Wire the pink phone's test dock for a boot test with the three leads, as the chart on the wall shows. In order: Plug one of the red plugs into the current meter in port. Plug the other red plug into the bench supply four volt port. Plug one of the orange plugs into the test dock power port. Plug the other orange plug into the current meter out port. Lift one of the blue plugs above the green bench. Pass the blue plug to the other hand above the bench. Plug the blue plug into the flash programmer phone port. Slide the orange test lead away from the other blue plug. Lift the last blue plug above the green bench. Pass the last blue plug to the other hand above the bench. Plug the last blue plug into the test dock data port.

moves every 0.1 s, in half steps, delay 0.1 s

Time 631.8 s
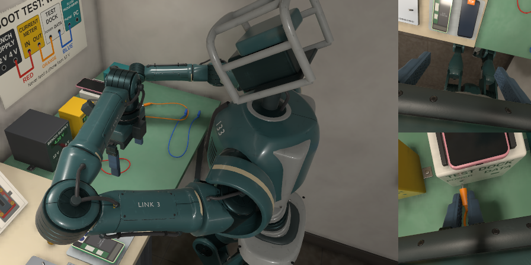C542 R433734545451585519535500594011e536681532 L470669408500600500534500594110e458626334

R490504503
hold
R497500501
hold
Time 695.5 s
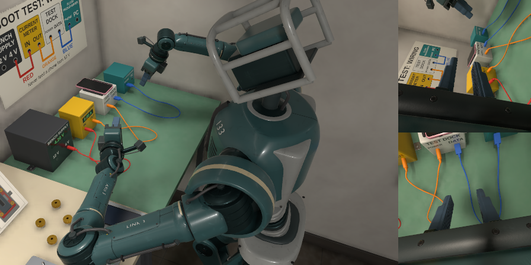C542 R464705549461591514534500594041e560668543 L451699476493507600501600493026e455679347

hold
hold
hold
hold
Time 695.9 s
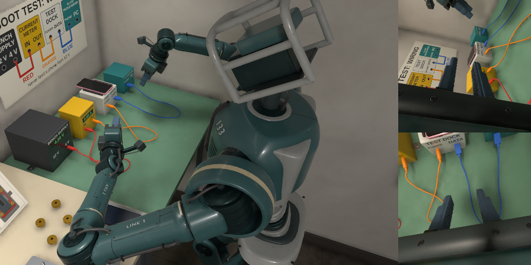C542 R464705549461591514534500594041e560668543 L451699476493507600501600493026e455679347

done
